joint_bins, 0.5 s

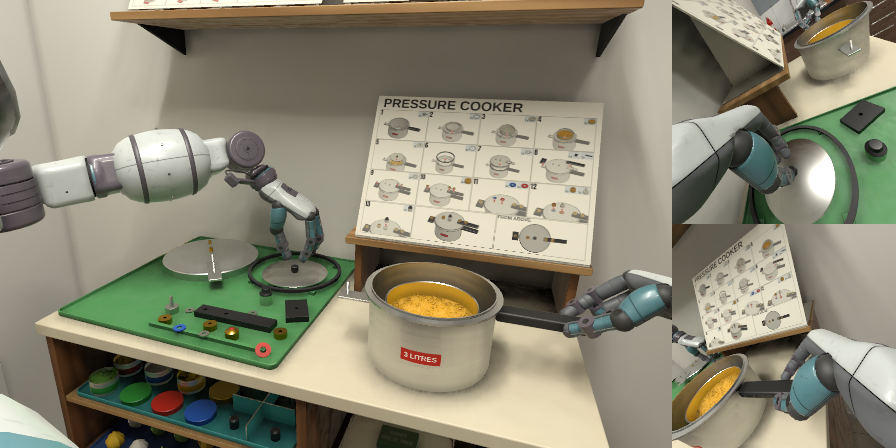R joints 98 61 -53 82 125 -59 10, 827 -321 109, -21 80 -57, 97 25 0, 10, tips 22 37 153, 23 81 154, 9 55 78. L joints 123 48 -82 77 107 -64 -36, 885 253 60, 0 0 -100, -49 87 0, 17, tips 21 -39 154, 30 -76 155, 6 -77 154. Torso joints 289. Base. Camera 137 -352 455, 79 52 -32, 56 -83 1

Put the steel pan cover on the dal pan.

128 128 128 128 128 128 128 0 128 128 128 128 128 128 128 128 128 128 129 124 128 130 132 126 70 128 134 128 128 122 128 128 122 128 129 128 128 128
